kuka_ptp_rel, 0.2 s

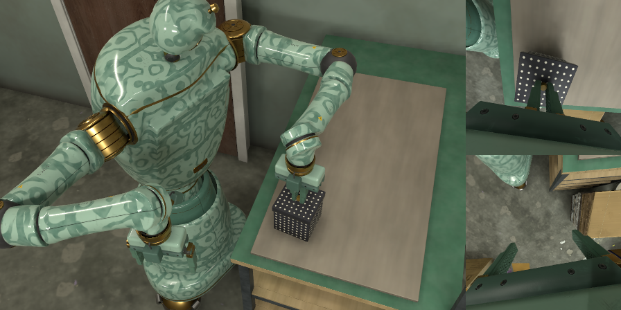R joints 141 74 -112 123 -114 117 -111, 418 -340 190, 0 1 -100, 87 50 1, 110. L joints 108 16 -90 95 129 -112 39, 503 27 120, 1 1 -100, 97 24 1, 11. Torso joints 207. Camera 927 -596 1121, -48 46 -74, 74 67 -7

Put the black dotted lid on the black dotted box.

R: PTP_REL {A1 0.03, A2 0.05, A3 0.01, A4 0.05, A5 -0.01, A6 0.03, A7 -0.01}
L: PTP_REL {A1 -0.85, A2 -0.02, A3 -0.22, A4 0.11, A5 -1.15, A6 0.56, A7 -0.17}
L: GRIP(7.1)
